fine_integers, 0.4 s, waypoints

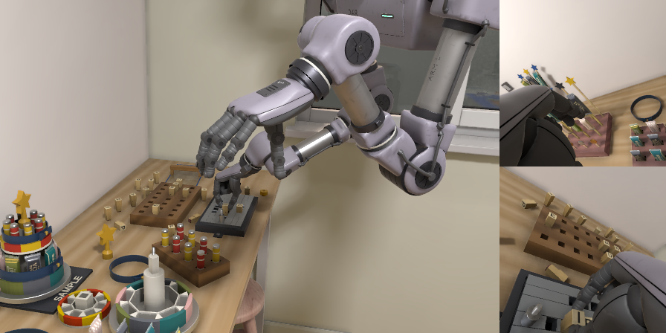R 261 -343 58, 3 -1 -100, 61 -79 3, 3, tips 14 34 124, 22 60 125, 5 45 63, -12 43 56, -28 40 51. L 440 260 394, 17 0 -99, -99 0 -17, 96, tips 15 12 123, 26 -105 124, 5 -106 125, -16 -106 122, -40 -102 103. Base. Camera 663 859 620, -34 -88 -33, -94 35 5
26108,-34251,5809,29537,10141,389,345,1414,3400,12364,2157,5960,12483,500,4529,6262,-1176,4264,5561,-2771,3997,5056,43957,26006,39413,-21347,21299,-1828,9600,1502,1199,12308,2592,-10543,12444,500,-10619,12530,-1612,-10634,12168,-3972,-10203,10318,0,0,0

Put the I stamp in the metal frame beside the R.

26122,-34269,4854,29539,10147,395,0,1813,4700,11964,2069,4720,11978,500,4452,6312,-1165,4268,5553,-2730,3924,5103,43943,26005,39407,-21348,21302,-1827,9600,1500,1196,12309,2592,-10541,12444,500,-10618,12530,-1612,-10634,12168,-3972,-10202,10319,-10,-8,-1
